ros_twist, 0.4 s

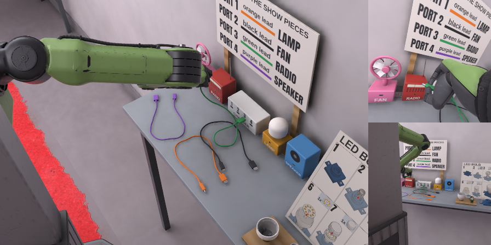R 293 -602 120, 29 -40 -87, -13 -92 38, 1, tips 19 33 107, 19 53 109, 7 45 62, -10 43 55. Base. Camera -773 -384 1127, 67 -9 -74, -22 -97 -8

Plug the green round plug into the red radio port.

twist: {linear: {x: -0.001, y: -0.003, z: -0.059}, angular: {x: 0.22, y: -0.63, z: -0.98}}
gripper: {position: 0.000}
thumb: {thumb_x: -0.002, thumb_y: -0.005, thumb_z: 0.005}
index: {index_x: -0.001, index_y: 0.005, index_z: 0.005}
middle: {middle_x: 0.000, middle_y: 0.000, middle_z: 0.000}
ring: {ring_x: 0.000, ring_y: 0.000, ring_z: 0.000}
cmd_vel: {linear: {x: 0.000, y: 0.000}, angular: {z: 0.000}}
